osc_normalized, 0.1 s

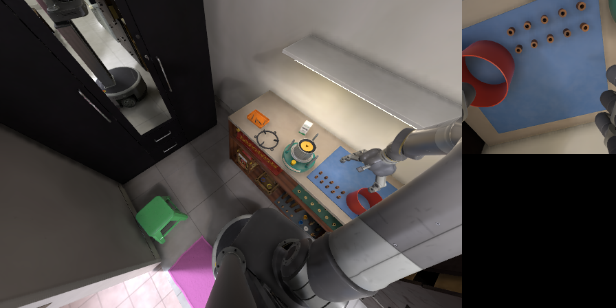R 589 -97 218, 12 -8 -99, 56 83 0, 139, tips 0 -83 176, 30 80 179, 0 80 178, -30 80 178. Base. Camera -10 198 906, 37 30 -88, 64 -77 0

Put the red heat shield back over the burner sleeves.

[-0.017, -0.136, -0.046, 0.019, 0.036, 0.051, -0.83, 0.000, 0.000, 0.000, 0.000, 0.000, 0.000, 0.000, 0.000, 0.000, 0.000, 0.000, 0.000, 0.000, 0.000, 0.000]
